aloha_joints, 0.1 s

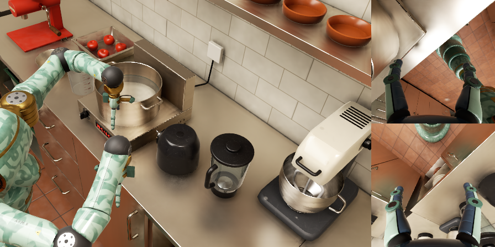R joints 90 22 -73 103 91 -106 -9, 358 -11 246, 0 0 -100, 0 100 0, 83, tips 0 -50 96, 0 49 97. L joints 90 84 -74 125 -82 101 -49, 288 296 235, 0 0 -100, 0 -100 0, 83, tips 0 50 96, 0 -49 97. Torso joints 485. Camera 502 -638 1120, 2 73 -69, 100 4 7
[1.564, 1.468, -1.291, 2.173, -1.439, 1.768, -0.854, 1.00, 0.000, 0.050, 0.096, 0.000, -0.049, 0.097, 1.563, 0.380, -1.270, 1.794, 1.594, -1.858, -0.160, 1.00, 0.000, -0.050, 0.096, 0.000, 0.049, 0.097, 0.485]

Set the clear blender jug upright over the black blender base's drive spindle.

[1.523, 1.467, -1.220, 2.178, -1.429, 1.788, -0.847, 1.00, 0.000, 0.050, 0.096, 0.000, -0.049, 0.097, 1.564, 0.375, -1.244, 1.801, 1.594, -1.883, -0.150, 1.00, 0.000, -0.049, 0.096, 0.000, 0.049, 0.097, 0.459]
